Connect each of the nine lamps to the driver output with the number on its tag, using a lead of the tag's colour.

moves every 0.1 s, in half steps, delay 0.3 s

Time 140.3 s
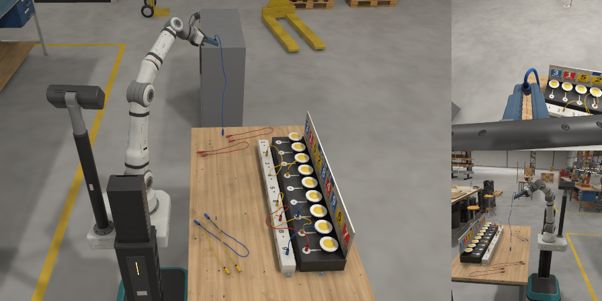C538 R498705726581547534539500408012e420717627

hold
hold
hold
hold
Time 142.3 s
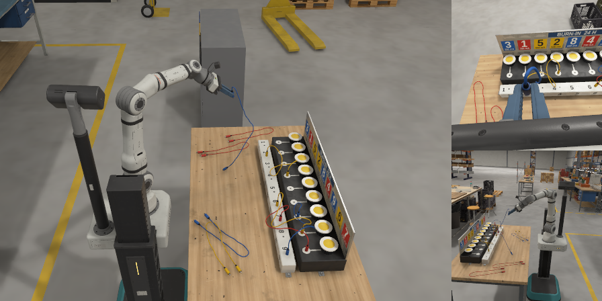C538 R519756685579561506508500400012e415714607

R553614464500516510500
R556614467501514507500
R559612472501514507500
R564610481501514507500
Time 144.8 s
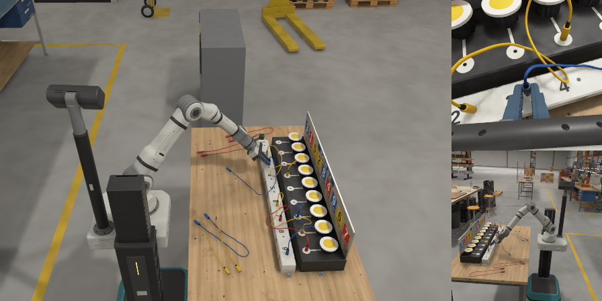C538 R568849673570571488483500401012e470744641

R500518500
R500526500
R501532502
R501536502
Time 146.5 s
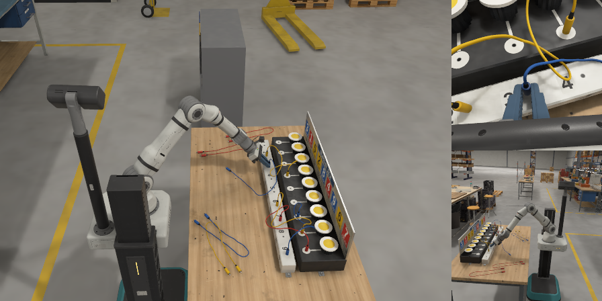C538 R568853673569571488483500401012e471746642

R500500500
hold
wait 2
R500500500500500500510
R500500500500500500507
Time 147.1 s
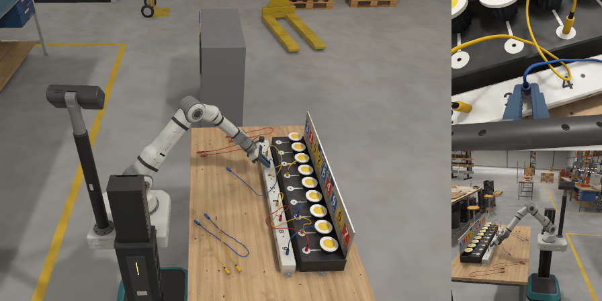C538 R568853673569571488483500401012e471746642

hold
hold
R497498500500500500514
R491490502
R481478505
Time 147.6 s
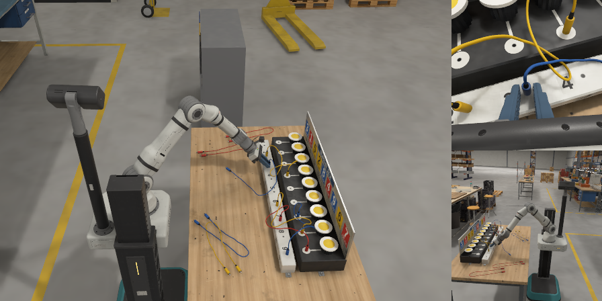C538 R568853673569571488483500401019e471746642

R472462506
R465450504
R458436505501502504500
R454430505501506512500
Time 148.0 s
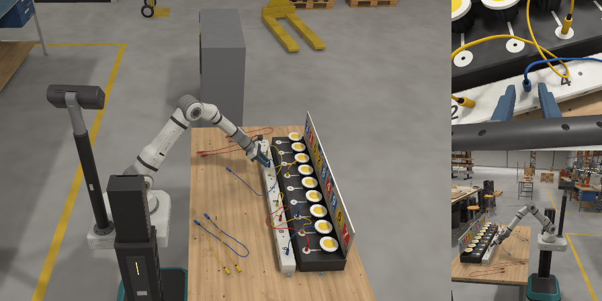C538 R565849674570571488484500401033e468742641

R452438504504510522500
R453456501507516532500
R447474500511520544500
R441488502515522552500
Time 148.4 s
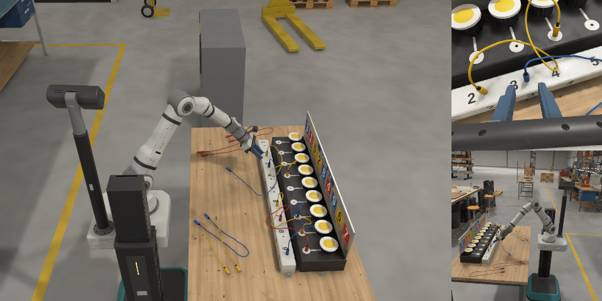C538 R557837675566574487481500402033e461736638

R440500504518524557500
R441512502522526558500
R441524502525526559500
R444530503530526558500
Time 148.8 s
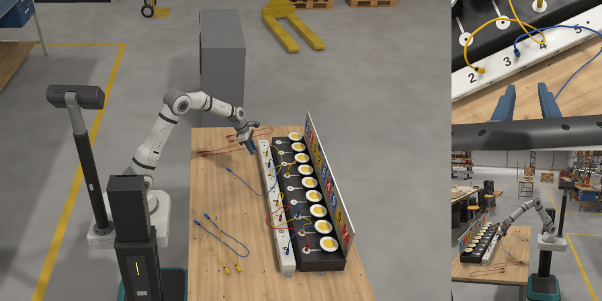C538 R544832675533594488465500406033e458732634

R446538502531526557500
R448544502532526554500
R450552501533526553500
R454556503536526550500
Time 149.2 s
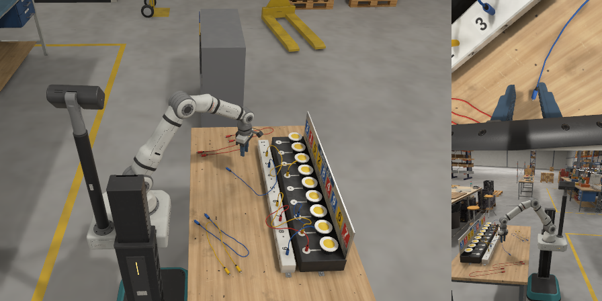C538 R532837676492600506449501414033e465735631

R461560502537524545500
R468558504534520537500
R474554505524516527500
R484546505515510516500
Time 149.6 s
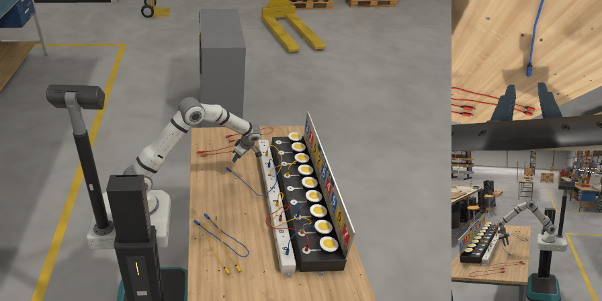C538 R523848677462587533434500425033e475742628

R492526503508506507500
R497510500
hold
hold
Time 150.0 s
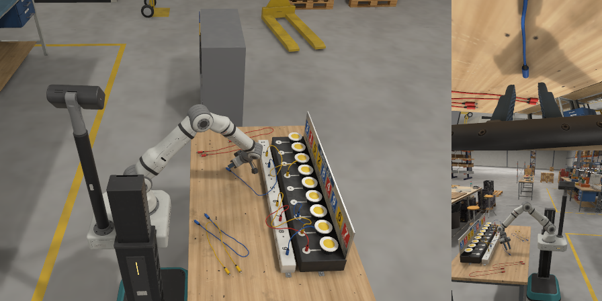C538 R519857677455576546428500430033e481748626

R493518511500502500500
R486536518500504500500
R483542521498504501500
R486536518500504500500
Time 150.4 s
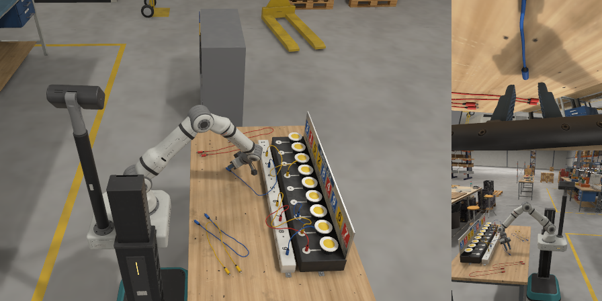C538 R519858677455576547428500431033e482748626

R488528514
R490522510
hold
R498504501
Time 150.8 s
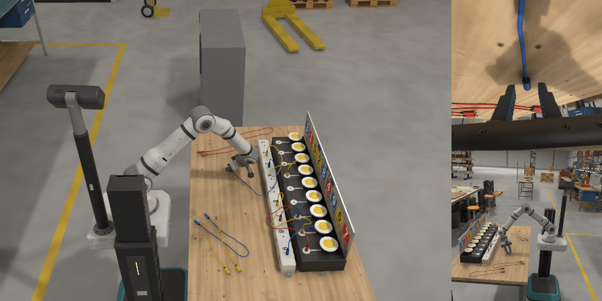C538 R515866682456576549426500433033e483752630

R500500500500500500468
hold
hold
hold
hold
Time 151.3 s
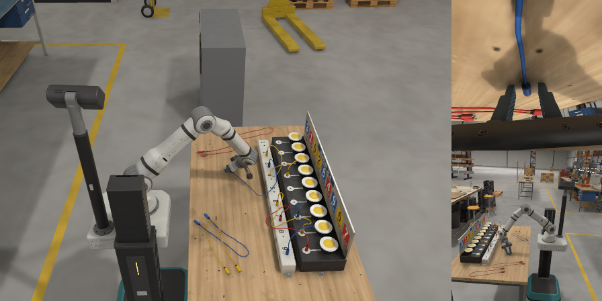C538 R515868682456576549426500433033e484752630

hold
hold
hold
R504470502
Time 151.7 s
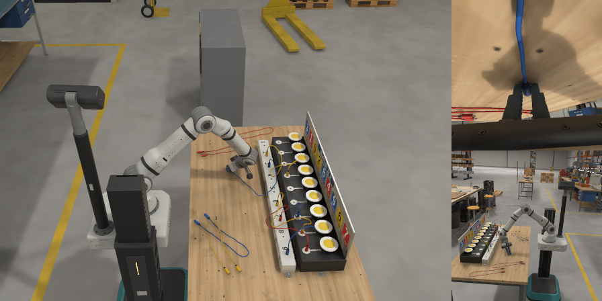C538 R515868682456576549426500433012e484752630

R511438507495498496500
R527414515486490485500
R542412525476480476500
R559414538467472464500
R573420545463470458500
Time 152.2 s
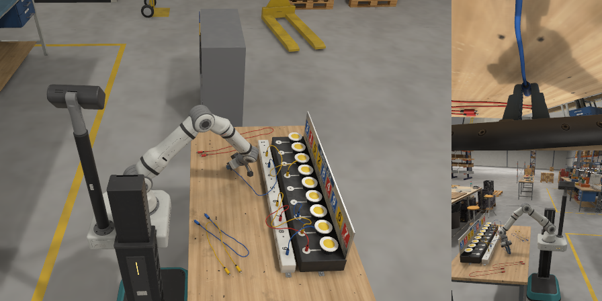C538 R516862683457577547426500433012e481749630

R581430549465468454500
R586442550468468452500
R589452550471468449500
R589458550473468445500
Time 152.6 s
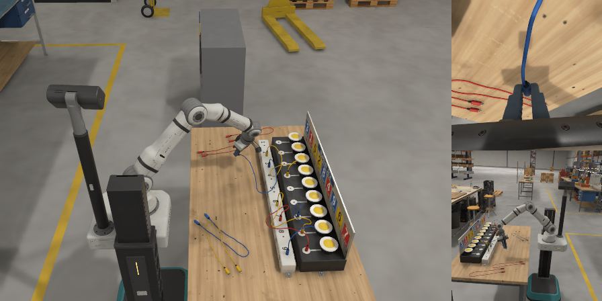C538 R529842691473594519441500419012e473745639

R590468551477466444500
R593476552479466443500
R595484551483466442500
R595494551488466441500
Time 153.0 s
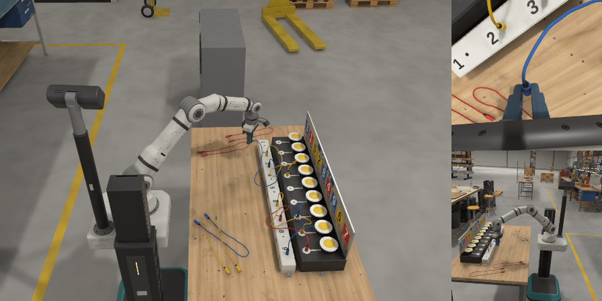C538 R545834700502600499459500409012e472749647

R596506549490466442500
R595520548493466442500
R587536541495470448500
R571548533498476458500
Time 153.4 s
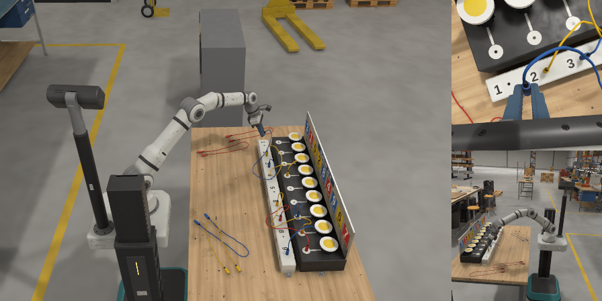C538 R566830712547588493484500401012e471757656

R552556521500484474500
R533554510
R517536502
R506516498
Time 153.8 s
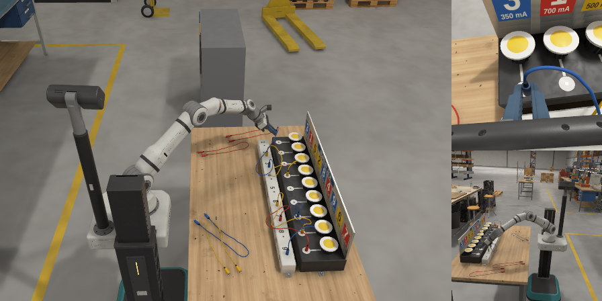C538 R583836720574567502503499400012e475766660

hold
hold
hold
hold
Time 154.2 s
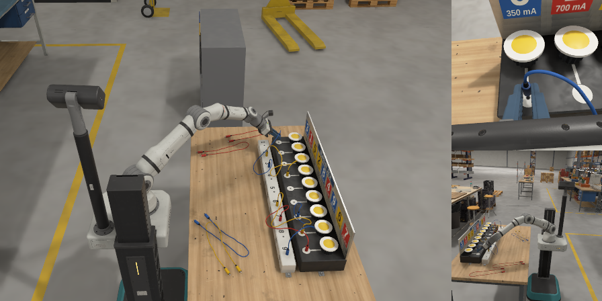C538 R586842721576565503504500400012e477769661

R498506501
R497514502501500502500
R497516502
R498514501
R500512500
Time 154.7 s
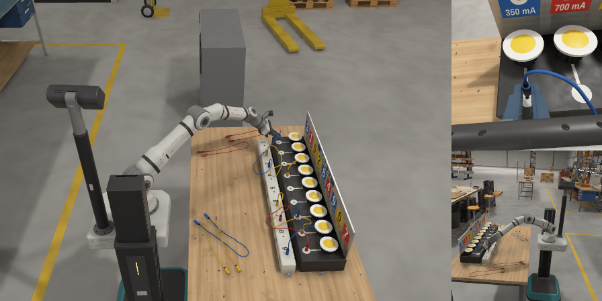C538 R586843721575566503504500400012e477770661

R500516500
R500520500
R498526501
R498532501
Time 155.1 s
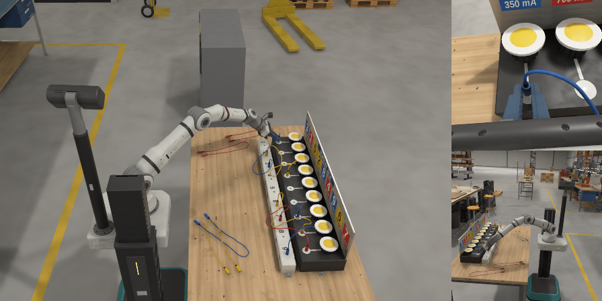C538 R586846721575566504504500400012e478771661

R498538501
hold
hold
R498518501
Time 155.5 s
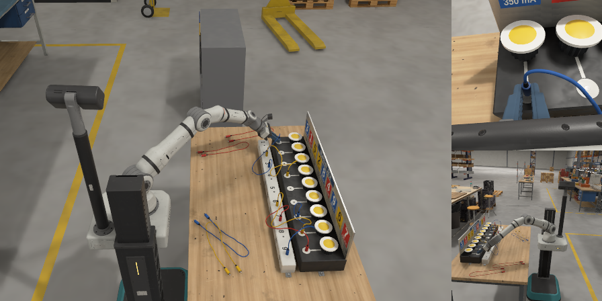C538 R586848721576564504504501400012e478772662

R498508501
R498500501
R498496501
hold
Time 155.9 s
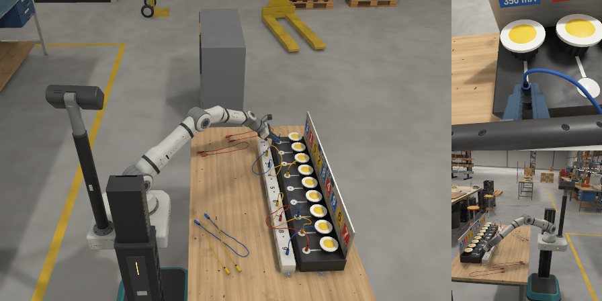C538 R586848721576564504504501400012e478772662

hold
R497496500500500500510
R497496500500500500506
hold
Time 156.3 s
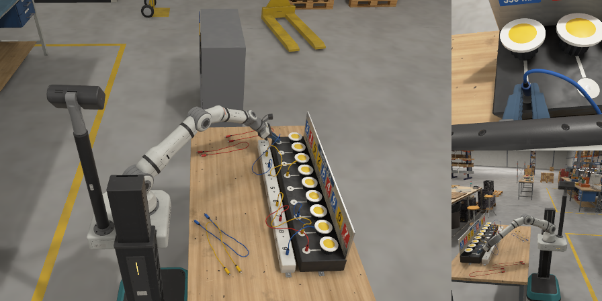C538 R586848721575566503504500400012e478772662

hold
R500498500500500500513
R492492499
R482484499
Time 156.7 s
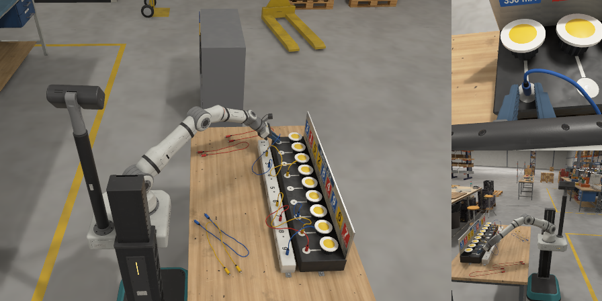C538 R585848721575566503504500400018e478772661

R470470498
R462458497
R450440481500502503500
R441434460499504508500
